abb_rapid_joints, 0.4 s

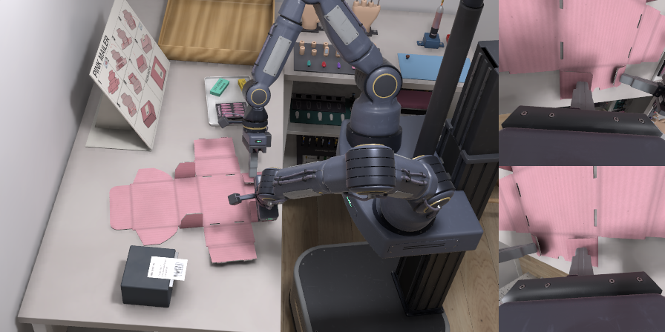R joints 0 38 7 115 4 23 0, 425 -67 25, 6 45 -89, 3 -90 -44, 0. L joints 16 41 26 113 -15 29 18, 424 63 31, 1 -50 -87, 1 -87 50, 0. Torso joints 473. Base. Camera 705 1253 1393, -14 -69 -71, -99 15 5
T_ROB_R: MoveAbsJ [0.3,38.1,7.1,114.9,4.3,23.1,-0.2], vmax, fine, tool0;
T_ROB_R: g_MoveTo 0.0;
T_ROB_L: MoveAbsJ [16.4,41.4,26.3,112.7,-15.5,28.8,17.6], vmax, fine, tool0;
T_ROB_L: g_MoveTo 0.0;
Set_torso [472.6];
Set_base [0.0,0.0,0.0];

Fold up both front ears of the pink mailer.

T_ROB_R: MoveAbsJ [-25.3,31.2,-13.9,123.1,-4.3,12.4,15.1], vmax, fine, tool0;
T_ROB_R: g_MoveTo 0.5;
T_ROB_L: MoveAbsJ [18.5,38.5,30.7,109.9,-21.6,39.1,9.8], vmax, fine, tool0;
Set_base [-0.1,0.0,0.0];
